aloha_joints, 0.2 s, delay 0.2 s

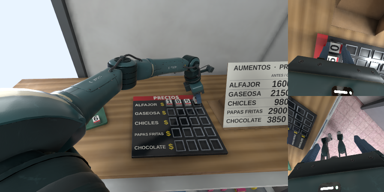R joints 112 38 -91 109 -69 96 -108, 396 -129 273, 0 0 -100, 0 -100 0, 110. L joints 78 25 -87 47 -86 61 -29, 671 189 50, 27 -28 -92, -74 -68 0, 37. Torso joints 421. Base. Head 40 40. Camera 94 55 509, 59 49 -64, 64 -77 0
[1.366, 0.432, -1.511, 0.813, -1.499, 1.066, -0.506, 0.33, 1.952, 0.672, -1.582, 1.911, -1.212, 1.681, -1.882, 1.00, 0.421, 0.000, 0.000, 0.000, 0.699, 0.700]

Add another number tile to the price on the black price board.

[1.340, 0.413, -1.510, 0.774, -1.499, 1.044, -0.531, 0.00, 1.952, 0.671, -1.583, 1.909, -1.212, 1.681, -1.883, 1.00, 0.421, 0.000, 0.000, 0.000, 0.699, 0.700]
